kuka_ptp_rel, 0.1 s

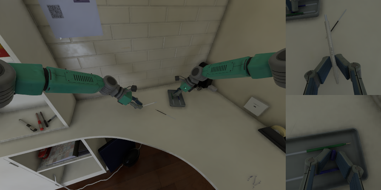R joints 103 39 42 67 -33 -38 123, 672 -368 19, 30 39 -87, 80 -61 0, 14. L joints 100 4 51 70 -9 -35 98, 564 -93 63, -8 -72 -69, -99 11 0, 9. Torso joints 204. Base. Camera 129 -20 499, 76 -15 -63, -20 -98 0

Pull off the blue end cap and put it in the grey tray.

R: GRIP(24.5)
L: GRIP(0.3)
